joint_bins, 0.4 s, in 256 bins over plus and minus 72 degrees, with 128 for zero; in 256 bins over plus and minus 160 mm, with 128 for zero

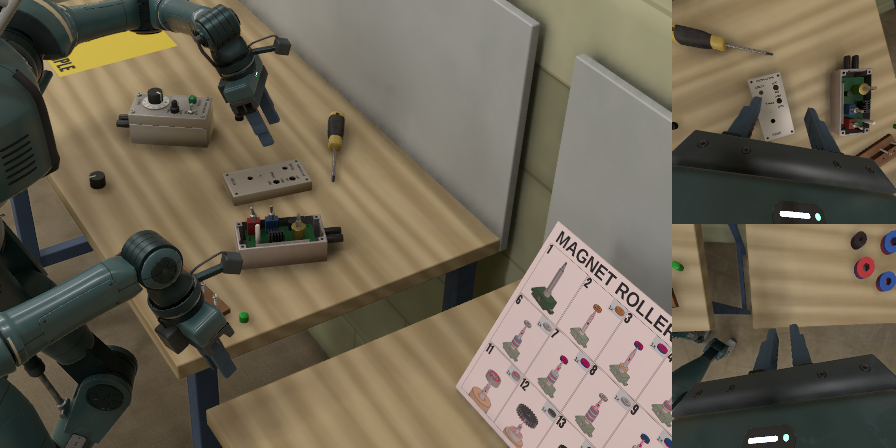R joints 83 73 -77 116 -99 78 -5, 466 -315 146, 36 9 -93, 71 -67 21, 17. L joints 58 61 -48 123 -115 94 51, 456 264 140, 40 -2 -92, -2 -100 1, 61. Torso joints 397. Base. Camera 687 -1362 1247, -5 78 -63, 100 8 2

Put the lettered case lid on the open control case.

128 128 128 128 128 128 128 1 127 125 127 123 130 131 133 213 128 128 128 128
